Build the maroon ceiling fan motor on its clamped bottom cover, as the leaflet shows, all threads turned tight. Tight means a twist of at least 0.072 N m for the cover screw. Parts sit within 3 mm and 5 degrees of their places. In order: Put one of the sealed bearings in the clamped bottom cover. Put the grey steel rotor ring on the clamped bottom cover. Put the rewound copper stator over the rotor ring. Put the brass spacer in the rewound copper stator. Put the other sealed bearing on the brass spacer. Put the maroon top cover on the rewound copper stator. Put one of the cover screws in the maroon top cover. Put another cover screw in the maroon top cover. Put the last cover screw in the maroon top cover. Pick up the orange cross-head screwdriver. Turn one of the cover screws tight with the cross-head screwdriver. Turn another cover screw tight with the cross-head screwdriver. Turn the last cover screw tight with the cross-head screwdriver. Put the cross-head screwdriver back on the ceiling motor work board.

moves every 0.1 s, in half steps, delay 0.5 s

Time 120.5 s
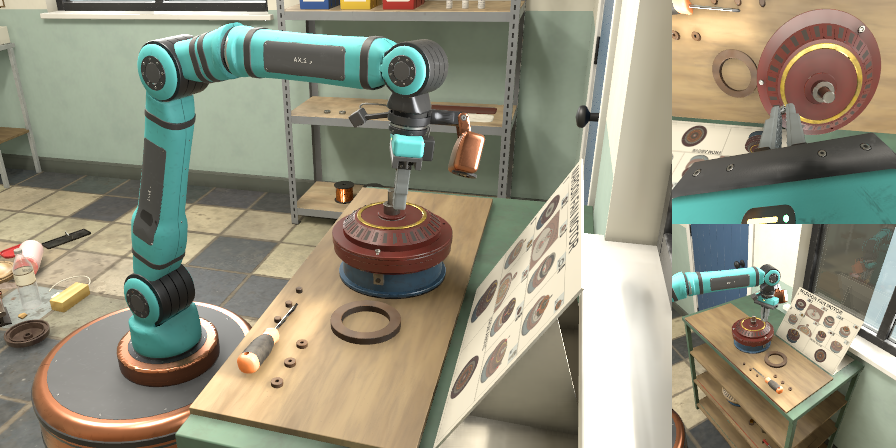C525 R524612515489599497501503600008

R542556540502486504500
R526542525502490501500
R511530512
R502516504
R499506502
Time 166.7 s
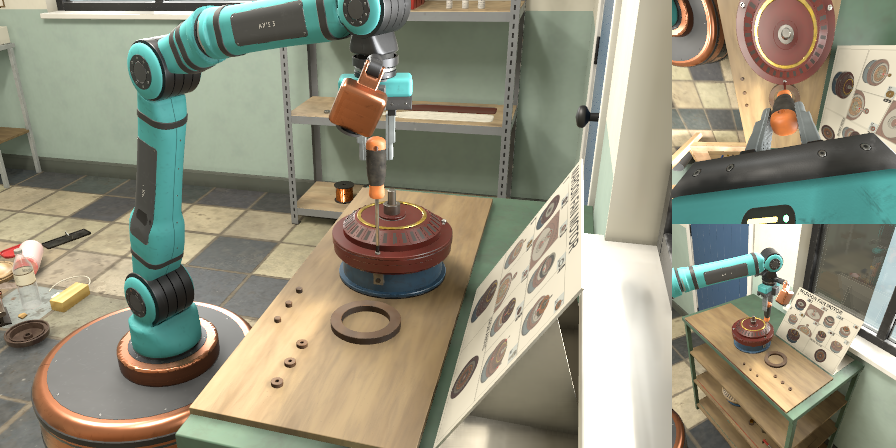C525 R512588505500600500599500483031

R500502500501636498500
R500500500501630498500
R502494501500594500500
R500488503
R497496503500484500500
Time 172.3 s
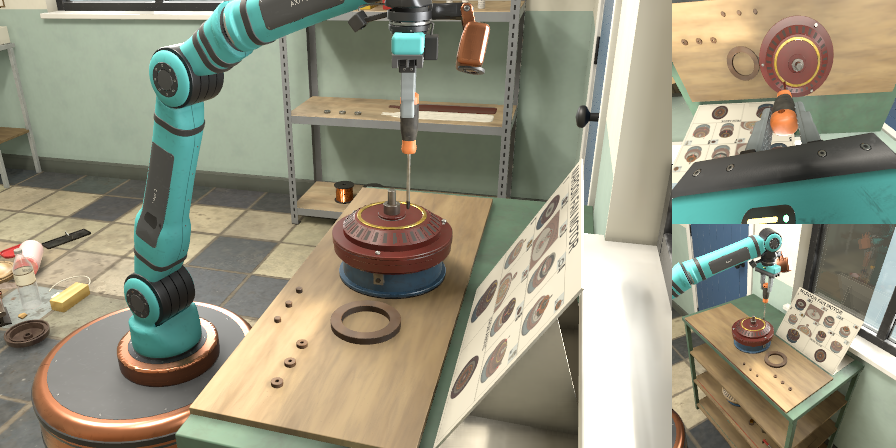C525 R527573517499600500505500600031

R536518534500370500500
R533526532500370500500
R532530530500374500500
R527530526502384501500
R523526523500400500500
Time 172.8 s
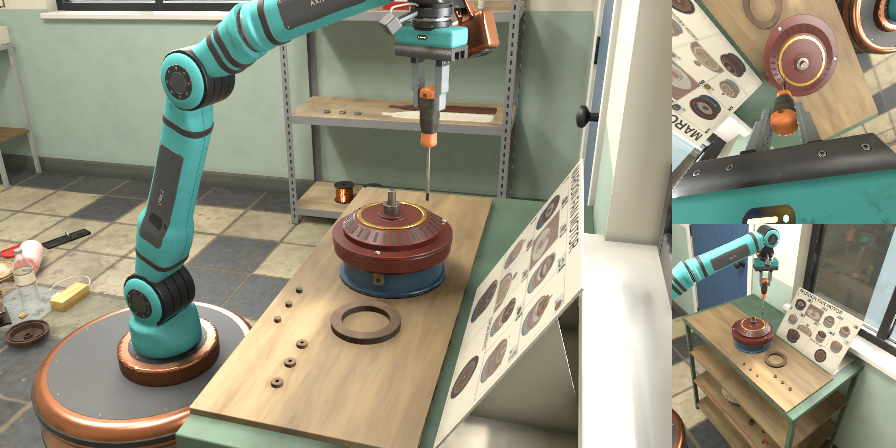C525 R536573525500600499419500559031

R515522516500430500500
R508516512500456500500
R503508508500480500500
hold
R500498503500498500500
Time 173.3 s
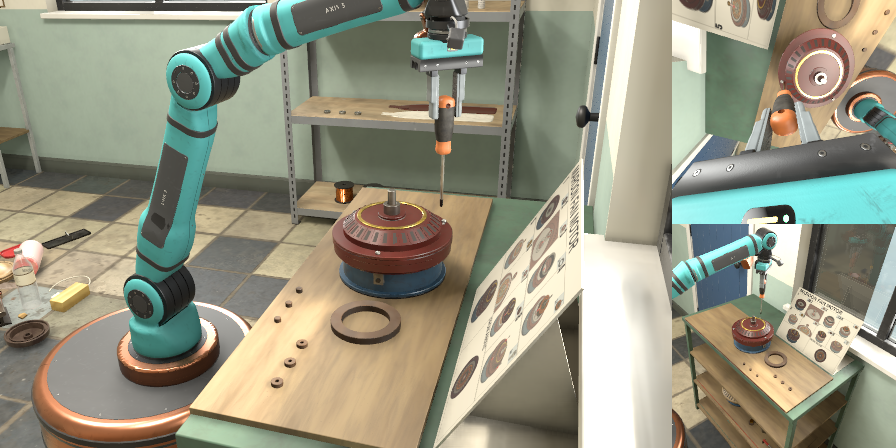C525 R544579531500600500405500469031

hold
hold
R495506503
R493514505
R493518505
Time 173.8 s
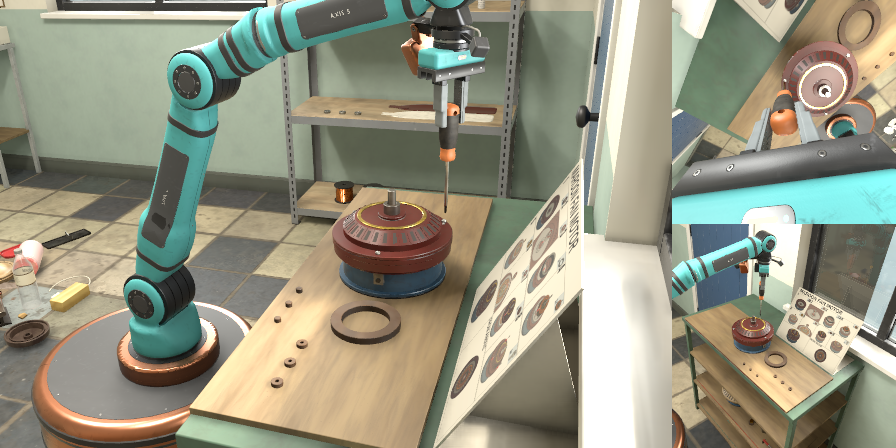C525 R546583533500600500417500444031

R496516505
R499514502
R499510502
hold
hold
hold
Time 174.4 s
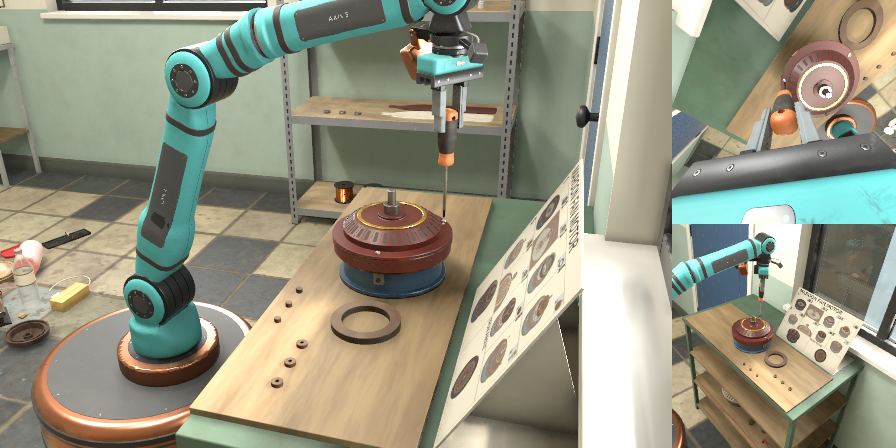C525 R545585533500600500417500444031

R499506502500546500500
R497506500500592500500
R496506502500626500500
R496506502500634500500
R496506502500636500500
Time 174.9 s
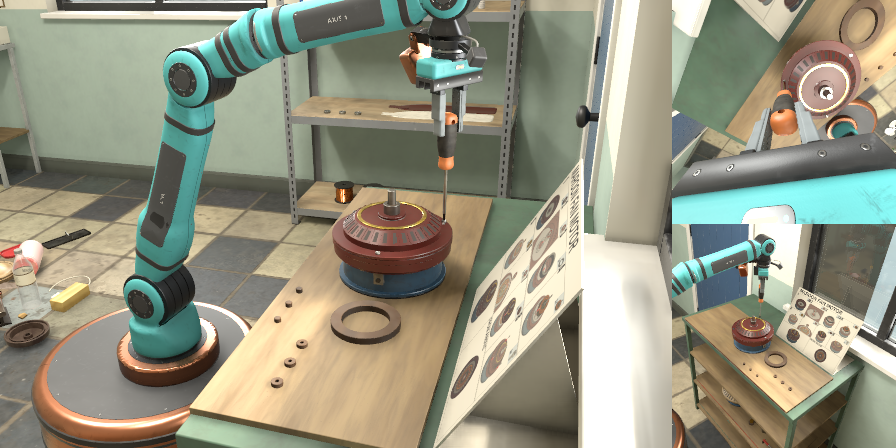C525 R545587533500600499417500444031

R496506502502638501500
R496506502503638500500
R495506503501638498500
R495506503500636500500
R496506505500636500500
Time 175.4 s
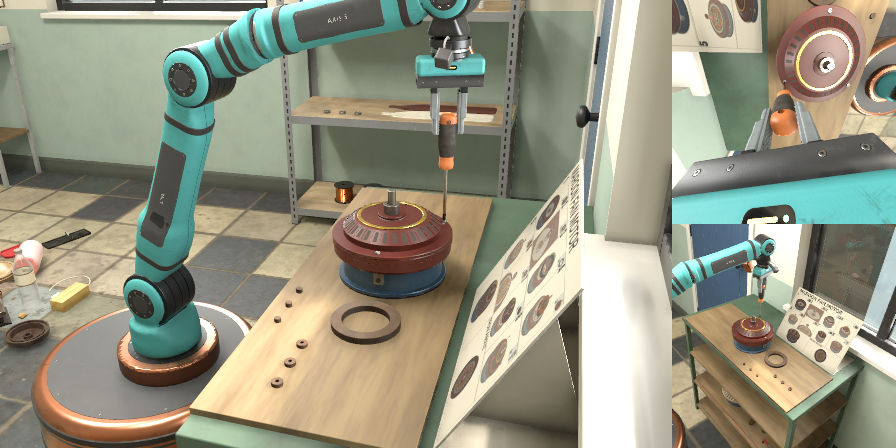C525 R545587533500600499401500514031

R498506506502636501500
R498506506502638501500
R498506506502638501500
R499506507502638501500
R500506506502636501500
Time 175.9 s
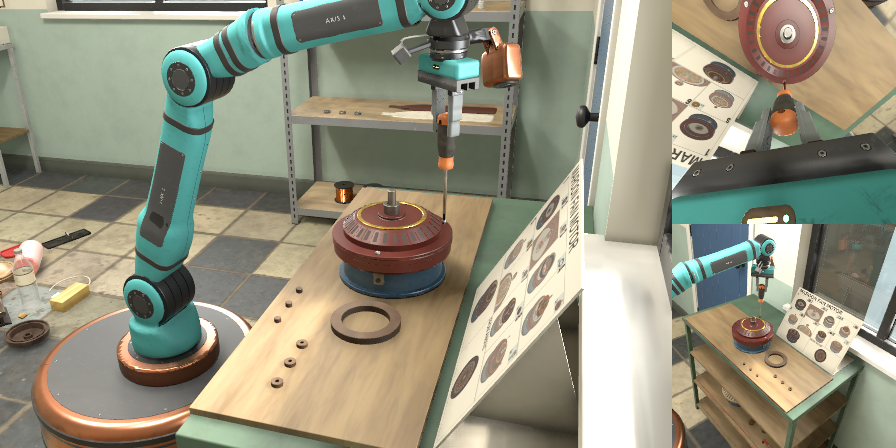C525 R544587533500600500462500592031

R500506506502636501500
R500506506502636501500
R502506504502638501500
R502506504502638501500
R503506503502638501500
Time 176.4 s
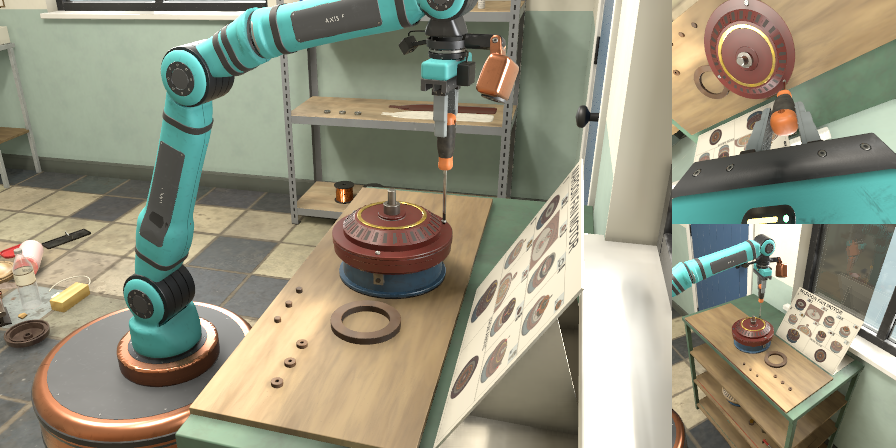C525 R544587533500600500561500580031

R503506503502636501500
R503506503502636501500
R502506501502636501500
R502506501501638498500
R500506500501638498500
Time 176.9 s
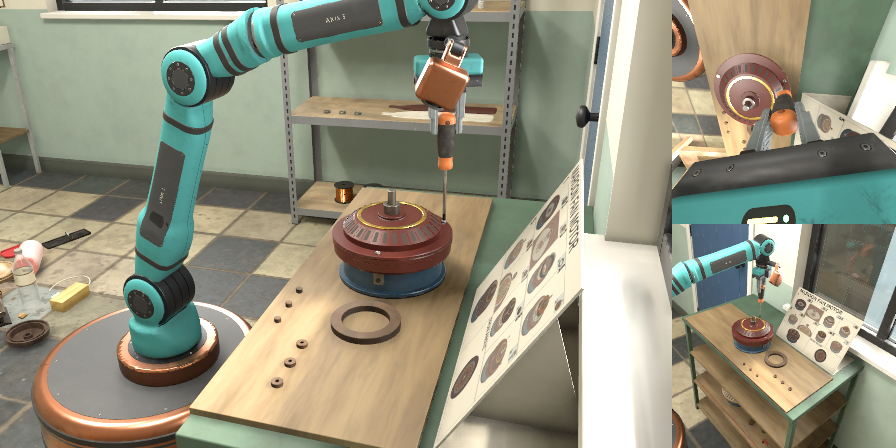C525 R544587534500600500599500489031

R501504498503630500500
R501498498503590500500
R500492500502540501500
R497490503500470500500
R496490505501414498500
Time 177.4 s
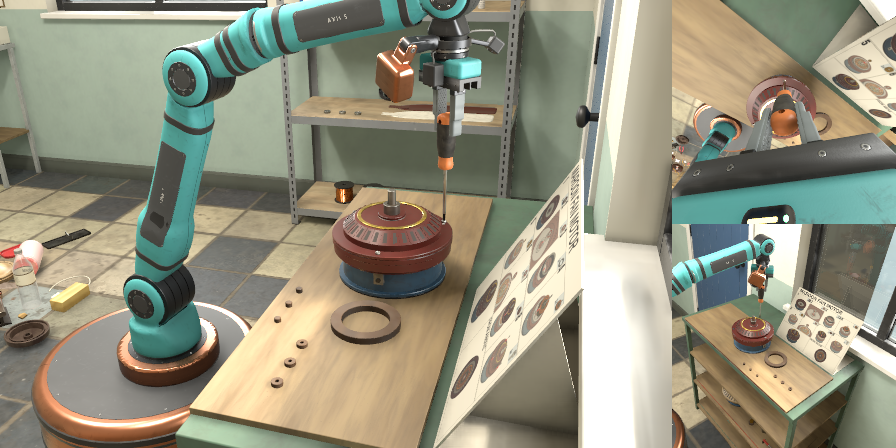C525 R545587534501600499541499409031

R495492506501380498500
R496496505500370500500
R496498505498368499500
R495496503498368499500
R495496503498366499500
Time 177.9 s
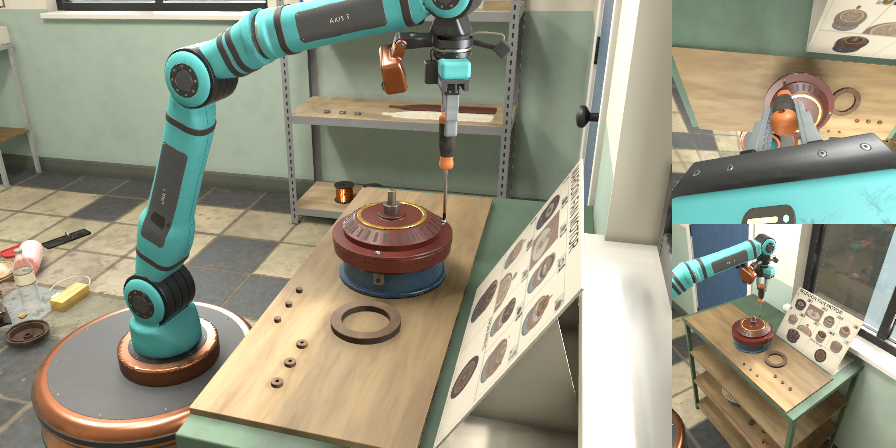C525 R545586533500600500506500400031

R496496502498366499500
R496498502500366500500
R496498502500366500500
R494498500500368500500
R496496499498368499500
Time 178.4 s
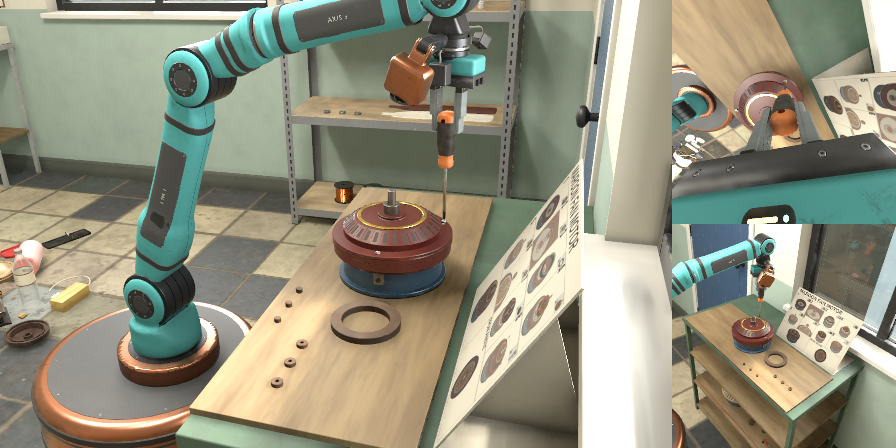C525 R545586534500600501587500450031

R496496499500368497500
R497496500501366498500
R497498500500366500500
R500498500500366500500
R500496500500366500500
